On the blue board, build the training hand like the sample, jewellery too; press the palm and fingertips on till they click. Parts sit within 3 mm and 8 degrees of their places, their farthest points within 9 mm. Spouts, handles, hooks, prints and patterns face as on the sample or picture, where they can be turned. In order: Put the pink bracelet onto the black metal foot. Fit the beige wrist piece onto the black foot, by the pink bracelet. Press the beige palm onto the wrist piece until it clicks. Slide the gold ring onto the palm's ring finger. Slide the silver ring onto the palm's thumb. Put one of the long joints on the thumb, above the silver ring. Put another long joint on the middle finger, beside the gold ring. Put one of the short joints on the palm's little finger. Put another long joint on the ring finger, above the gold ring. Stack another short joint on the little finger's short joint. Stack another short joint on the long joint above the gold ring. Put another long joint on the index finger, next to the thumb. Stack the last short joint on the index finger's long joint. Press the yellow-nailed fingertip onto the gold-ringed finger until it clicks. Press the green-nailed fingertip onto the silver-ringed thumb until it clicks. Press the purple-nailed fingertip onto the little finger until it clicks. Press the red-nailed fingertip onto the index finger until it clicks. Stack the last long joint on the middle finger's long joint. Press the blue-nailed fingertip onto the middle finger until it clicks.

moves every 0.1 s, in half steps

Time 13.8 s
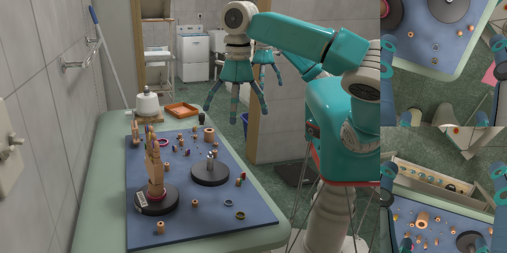C524 R567569509500600500480500402126t500427623i572500623m500572623r428500623e594530574 L528560411500600500520500598126t500573623i573500623m500427623r427500623e589529380

R503498500 L503498500
R503494500e493504501 L503492500
R503482500e482510501 L503482500e488506490
R504468499e477506499 L503468500e481504485
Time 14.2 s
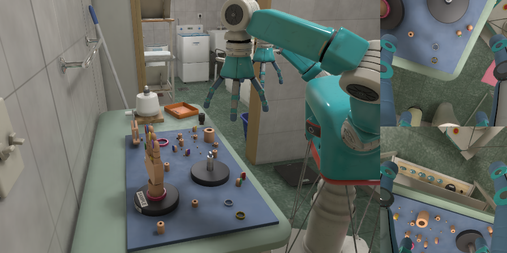C524 R567566509500600500480500402126t500427623i572500623m500572623r428500623e592531575 L528557412500600500520500598126t500573623i573500623m500427623r427500623e588529380

R501458499501500501500e480496497 L503458497e483490488
R503448500e485486492 L504448499e486480494
R503444500e489482491 L503444500e486476500
R501452499e492478494 L500450500e489474500
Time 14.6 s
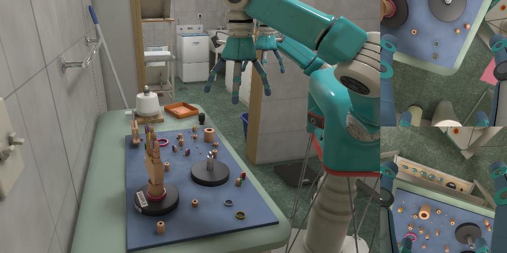C524 R567555509499600500480500402126t500427623i572500623m500572623r428500623e589528573 L529546411500600500519499598126t500573623i573500623m500427623r427500623e585525378

R501454499e495476494 L501454501e493470498
R503456500e496474496 L503456500e494470497
R503458500e497474497 L503458500e496470498
R500458500e497474497 L500460500e497468500
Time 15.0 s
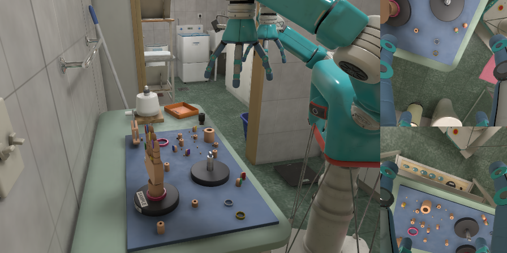C524 R568546509499600500480500402126t500427623i572500623m500572623r428500623e588522572 L529537411500600500519500598126t500573623i573500623m500427623r427500623e583519378

R500458500e496474496 L500456500e499464501
R501456499e496472496 L500456500e500460500
R501454499e496472496 L503454500e501458501
R500454500e495474494 L500454500e501458501
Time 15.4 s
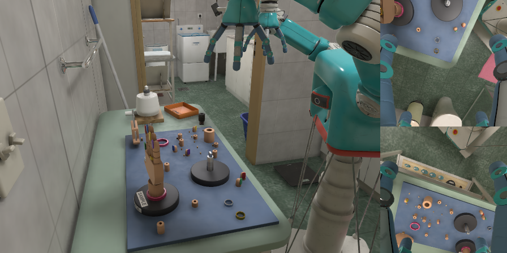C524 R567537509499600500480500402126t500427623i572500623m500572623r428500623e587516571 L528527411500600500519500598126t500573623i573500623m500427623r427500623e583510379

R500460500e494478497 L500460500e500460500
R500472500499500499500e496478501 L500472500e502466496
R501486499 L500486500e502482496
hold
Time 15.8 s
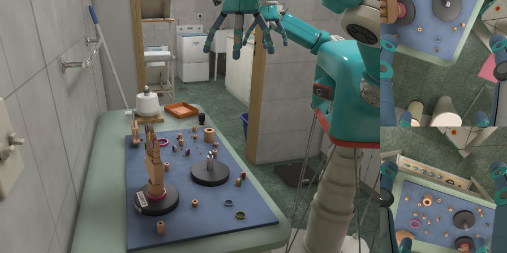C524 R567532509500600499480499402126t500427623i572500623m500572623r428500623e586511570 L528523411500600500519500598126t500573623i573500623m500427623r427500623e583502379

hold
L503494500
hold
hold
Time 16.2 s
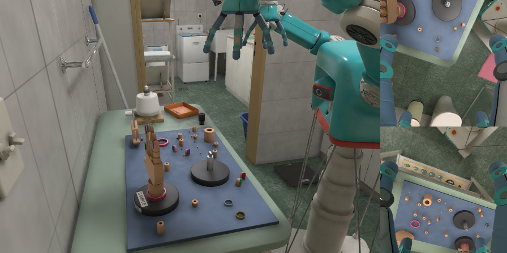C524 R567532509500600499480500402126t500427623i572500623m500572623r428500623e586511570 L528523411500600500519500598126t500573623i573500623m500427623r427500623e583503379

B502500503
B507500513
B514500527
L500498497 B521501540
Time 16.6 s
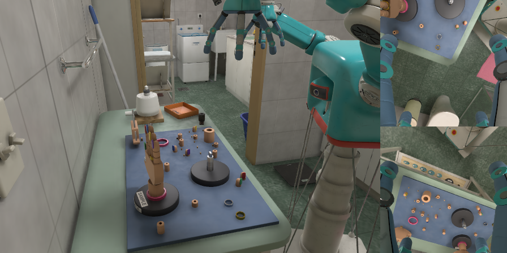C524 R562532506500600499485499401126t500427623i572500623m500572623r428500623e580511569 L529523406500600500514500599126t500573623i573500623m500427623r427500623e584503377

L499500496 B526503549
B531504556
L501496499 B536506557
R499498499 B540508557
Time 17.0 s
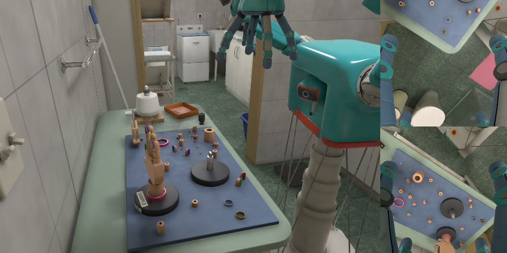C524 R547532489500600499506499400126t500427623i572500623m500572623r428500623e553511556 L535523385500600500493500600126t500573623i573500623m500427623r427500623e594503369

B541509557
B541511555
L503498500 B540513551
B537515546
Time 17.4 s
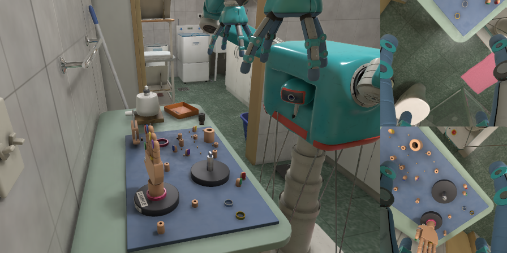C524 R531532469500600500528499404126t500427623i572500623m500572623r428500623e522511535 L542523364500600500471500596126t500573623i573500623m500427623r427500623e605503362

B533517541
B529519532
L501496501 B524520521
B518522510
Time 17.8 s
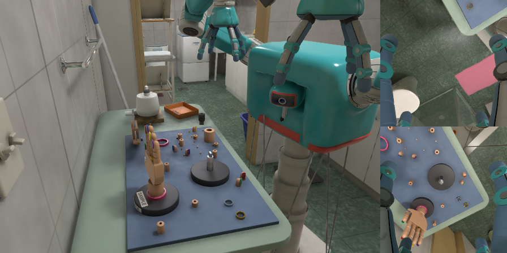C524 R523532453501600500543500410126t500427623i572500623m500572623r428500623e503511515 L550523351500600501457500590126t500573623i573500623m500427623r427500623e614503359

L501496501 B512523499
hold
hold
hold
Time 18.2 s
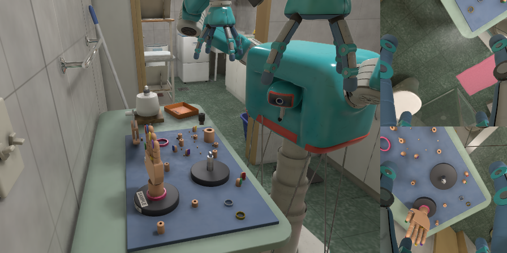C524 R521532455501600499540499409126t500427623i572500623m500572623r428500623e501511516 L545523353500600500459500591126t500573623i573500623m500427623r427500623e609503358

hold
hold
hold
hold
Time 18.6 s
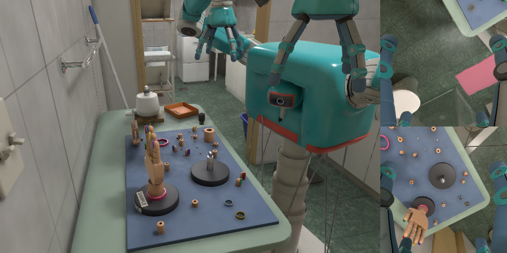C524 R522532453500600500542499409126t500427623i572500623m500572623r428500623e501511515 L548523352500600500458500591126t500573623i573500623m500427623r427500623e612503358

hold
hold
hold
R494506505t500504500i496500500m500496500r504500500e495496513 B500500500
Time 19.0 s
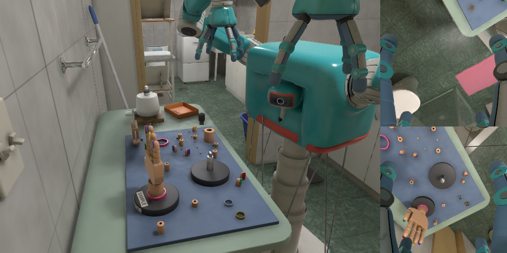C524 R521532453501600500542499409126t500428623i572500623m500572623r428500623e501511514 L547523352500600501458500591126t500573623i573500623m500427623r427500623e611503358

R488520511t500512500i488500500m500488500r512500500e489494527
R482536522e482498542
R459554530t500510499i490500499m500490499r510500499e476502556 L497498503
R444572534t500506499i490500499m500490499r510500499e475502567 L487500501
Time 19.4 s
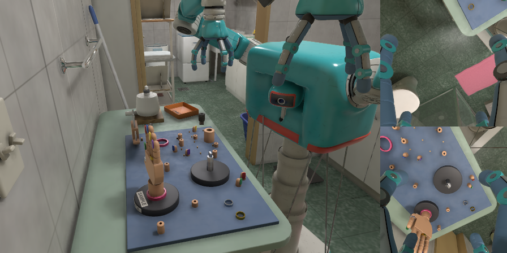C524 R515543458500600500542500409104t500441623i559500623m500559623r441500623e498511523 L548523351500600501457500590126t500573623i573500623m500427623r427500623e613503358

R448574538t500505500i489500500m500489500r511500500e477508566 L497496503500502500500
R455572540t500505500i488500500m500488500r512500500e473526556
R454576535500498500500t500506500i495500500m500494500r505500500 L510496499
R447578531t500508500i495500500m500495500r505500500 L504500499500498500500
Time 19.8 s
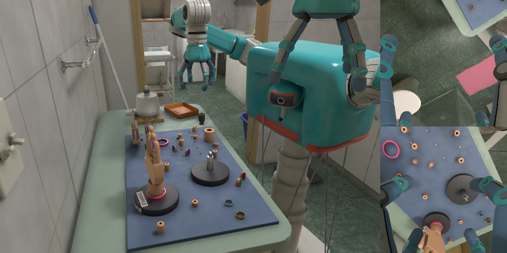C524 R503560466501600500543499410086t500448623i548500623m500548623r452500623e492516536 L548523352500600501458499591126t500573623i573500623m500427623r427500623e611502358

R447578534i499500500m500499500r501500500
R449574537t500509500i480500497m500480497r520500497 L504496502
R451574538t500499500i498500500m500499500r502500500
R449576537500498500500t500507499i491500499m500491499r509500499e489538541
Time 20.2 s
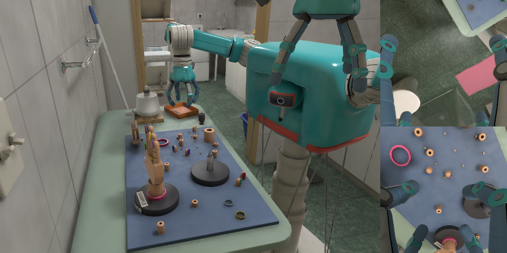C524 R492578474501600500543500410071t500454623i539500622m500539623r461500622e487527545 L548523352500600501458499591126t500573623i573500623m500427623r427500623e612503358

R448576535t500499500i508500501m500508501r492500501e490544539
R448574535t500501500e490554536
R448576538t500498501e493550534
R448576538t500499500
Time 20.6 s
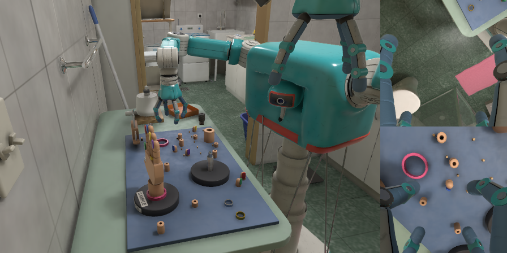C524 R480595483501600500543500410076t500455623i544500623m500544623r456500623e485537554 L548523352500600501458499591126t500573623i573500623m500427623r427500623e612503358

R449574537
R454570533500498503500
R458562528
R470542520500500500500
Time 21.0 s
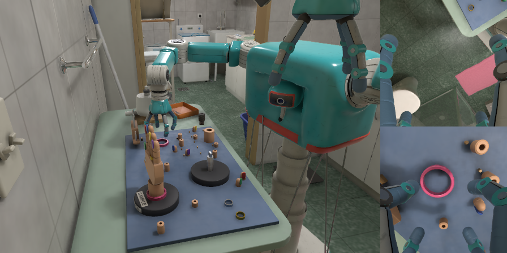C524 R470610489500600500544500410077t500455623i545500623m500545623r455500623e485546559 L548523352500600501458499591126t500573623i573500623m500427623r427500623e612503358

R483524514
R493510507
hold
hold
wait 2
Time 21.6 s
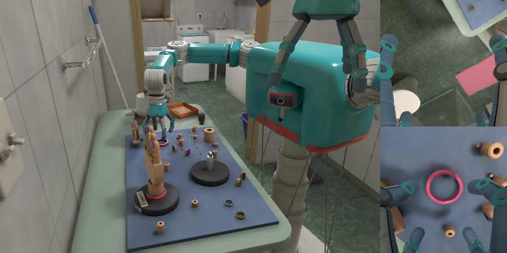C524 R468613491500600500544500410077t500455623i545500623m500545623r455500623e485548560 L548523352500600501458499591126t500573623i573500623m500427623r427500623e612503358

hold
R503494500
hold
R503494500
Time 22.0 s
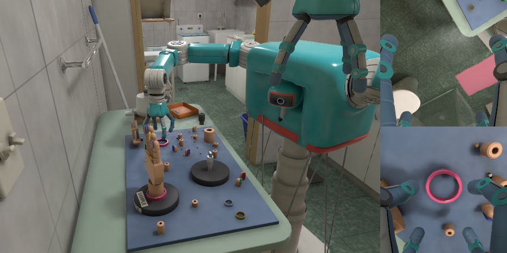C524 R468612491500600500544500410077t500455623i545500623m500545623r455500623e485547560 L548523352500600501458499591126t500573623i573500623m500427623r427500623e612503358

hold
hold
R503508503t500503500i498500500m500498500r502500500
R504520504t500504500i494500500m500494500r506500500
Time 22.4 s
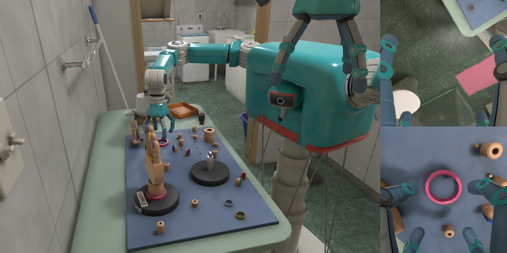C524 R468614491500600500544500410075t500456623i544500623m500544623r456500623e485548560 L548523352500600501458499591126t500573623i573500623m500427623r427500623e612503358

R504536507t500502500i498500500m500498500r502500500
R504544507t500504500i494500500m500494500r506500500
R504540504t500499500i501500500m500501500r499500500
R503526503t500499500
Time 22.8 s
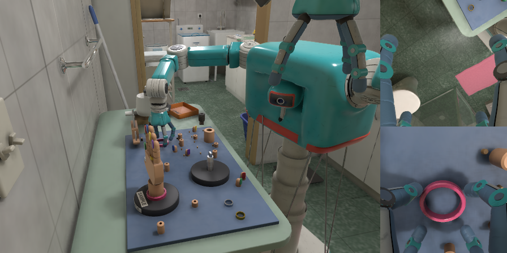C524 R469623492500600500544500410069t500458623i541500623m500541623r459500623e485552560 L548523352500600501458500591126t500573623i573500623m500427623r427500623e612503358

R501512501
hold
hold
Rt500504500i496500500m500496500r504500500
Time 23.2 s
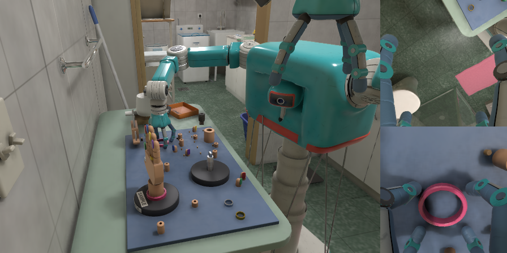C524 R469624492500600500544500410071t500457623i542500623m500542623r458500623e485553560 L548523352500600501458499591126t500573623i573500623m500427623r427500623e612503358

Rt500510500i495500500m500495500r505500500
Rt500505500i495500500m500495500r505500500
Rt500505500i495500500m500495500r505500500
Rt500504500i495500500m500495500r505500500
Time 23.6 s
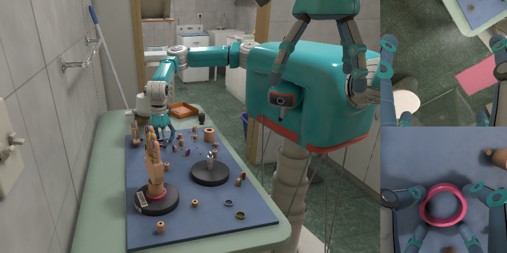C524 R469624492500600500544500410058t500465623i537500623m500537623r463500623e485553560 L548523352500600501458499591126t500573623i573500623m500427623r427500623e612503358

Rt500501500i499500500m500499500r501500500
Rt500504499i494500499m500494499r506500499
Rt500504499i494500499m500494499r506500499
hold
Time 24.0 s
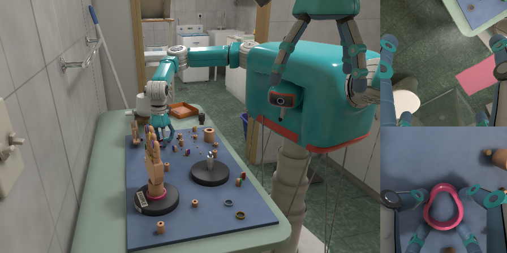C524 R469624492500600500544500410048t500469622i531500623m500531623r469500623e485553560 L548523352500600501458499591126t500573623i573500623m500427623r427500623e612503358

Rt500503500i496500499m500496499r504500499
hold
Ri498500500
Rm500499500r501500500
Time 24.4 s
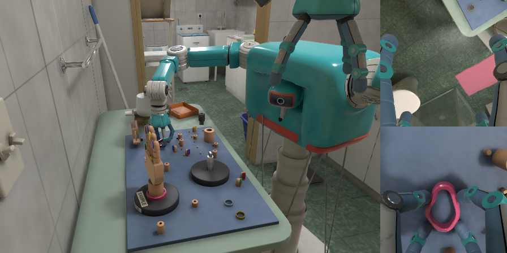C524 R469624492500600500544500410044t500471622i529500622m500529622r471500622e485553560 L548523352500600501458499591126t500573623i573500623m500427623r427500623e612503358

hold
hold
R504486499i501500500
R506472495500498500500m500500501
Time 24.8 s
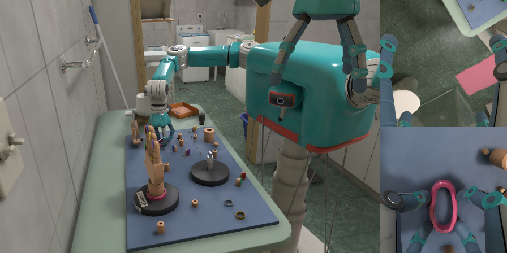C524 R469622491500600500544500410044t500471622i529500622m500528622r471500622e485553560 L548523352500600501458500591126t500573623i573500623m500427623r427500623e612503358

R516458482r499500501e498474489
R531448468
R545448449
R556450437
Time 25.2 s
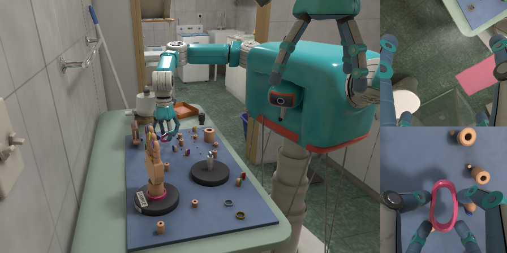C524 R477612483500600500545500411044t500471622i530500622m500529623r470500623e485548555 L548523352500600501458500591126t500573623i573500623m500427623r427500623e612503358

R561456431500498500500
R563462427
R564468426500498500500
R564470426e509482420
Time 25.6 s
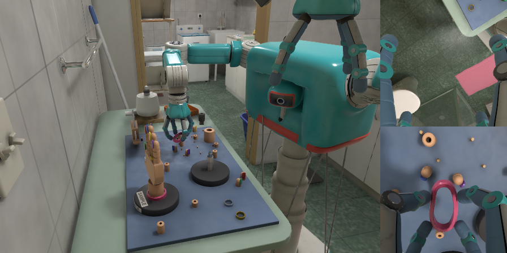C524 R490605466500600500546500411044t500471622i530500622m500529623r470500623e485545540 L548523352500600501458500591126t500573623i573500623m500427623r427500623e612503358

R566472424
R566472424500498500500
R567476426
R566478424
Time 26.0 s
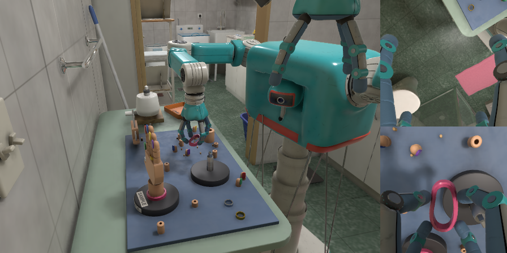C524 R505599449500600501547500412044t500471622i530500622m500529623r470500623e489542522 L548523352500600501458500591126t500573623i573500623m500427623r427500623e612502358

R563482430
R556488439500498500500
R538496456
R522502474
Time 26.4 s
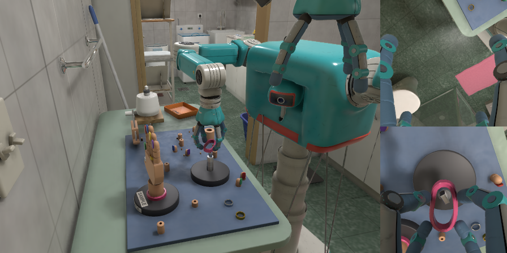C524 R515598437501600501548501412044t500471622i530500622m500529623r470500623e496542507 L548523352500600501458499591126t500573623i573500623m500427623r427500623e612502358

R510502490499500501500
R504500499
hold
hold
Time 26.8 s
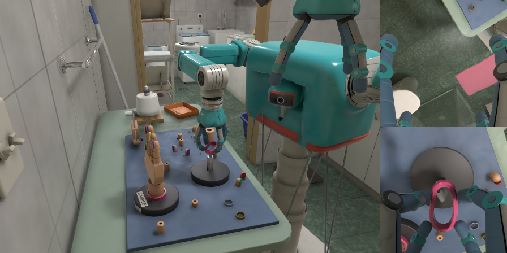C524 R515598436500600501548501412044t500471622i530500622m500529623r470500623e496542506 L548523352500600501458499591126t500573623i573500623m500427623r427500623e612502358

hold
hold
hold
R500498503
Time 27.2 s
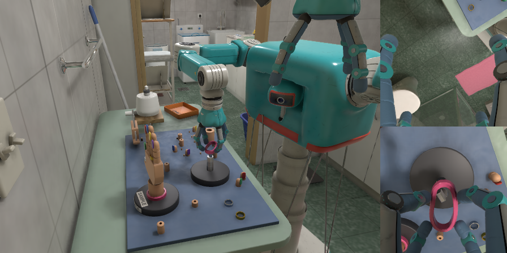C524 R515599436500600501548500412044t500471622i530500622m500529623r470500623e496542506 L548523352500600501458499591126t500573623i573500623m500427623r427500623e612502358

hold
hold
hold
R500508500
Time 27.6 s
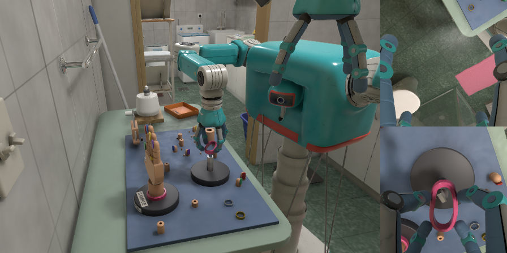C524 R515599437500600500548500412044t500471622i530500622m500529623r470500623e496542506 L548523352500600501458499591126t500573623i573500623m500427623r427500623e612502358

R499520499
R499534499
R500544500e500522497
R500548500499502499500e500522497
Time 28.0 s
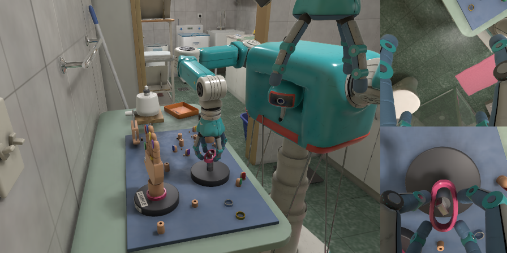C524 R515608436500600501548500412044t500471622i530500622m500529623r470500623e496546506 L548523352500600501458499591126t500573623i573500623m500427623r427500623e612503358

R501548501
R501542501500500500500
R503536500
R501524499
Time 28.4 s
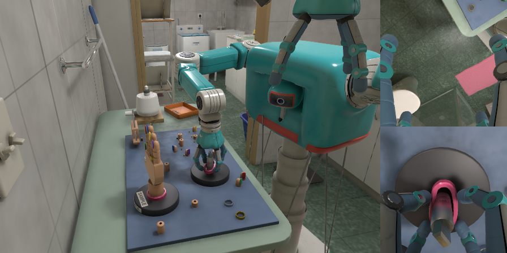C524 R515617436501600501547500412044t500471622i530500622m500529623r470500623e497551505 L548523352500600501458499591126t500573623i573500623m500427623r427500623e612503358

R501514501m500501500
R501504501t500497501i503500501m500504500r497500500
Rt500491501i509500501m500509500r492500500
Rt500487500i512500500m500512500r488500500
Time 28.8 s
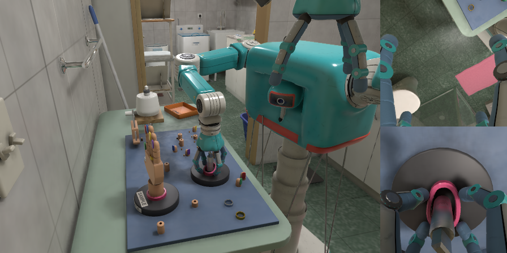C524 R515618436501600501547500412055t500466623i535500623m500534623r466500623e497553505 L548523352500600501458499591126t500573623i573500623m500427623r427500623e612503358

Ri510500500m500510500r490500500
R501498501t500494500
hold
hold
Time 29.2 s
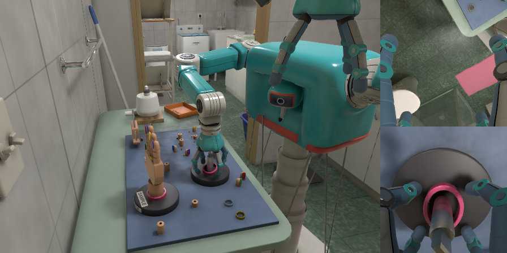C524 R515618436501600501548500412071t500458623i542500623m500542623r458500623e497553505 L548523352500600501458499591126t500573623i573500623m500427623r427500623e612503358

Rm500501500
hold
hold
R501484501
